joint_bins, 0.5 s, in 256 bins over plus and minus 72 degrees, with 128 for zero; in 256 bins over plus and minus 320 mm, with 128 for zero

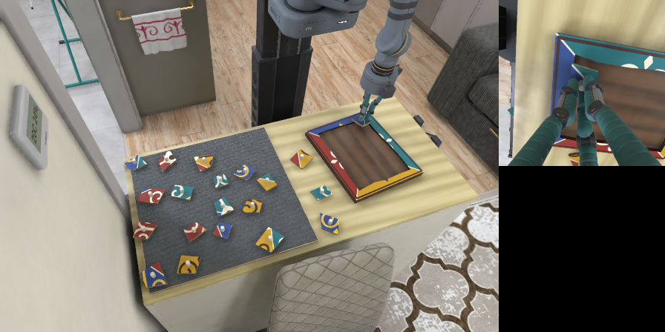R joints -41 46 40 132 -5 10 27, 455 79 61, 0 -1 -100, 52 85 -1, 10. Torso joints 887. Base. Camera 1136 -566 921, -56 19 -81, 31 95 0

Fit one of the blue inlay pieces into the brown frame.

126 128 131 127 129 126 131 0 128 128 128 128
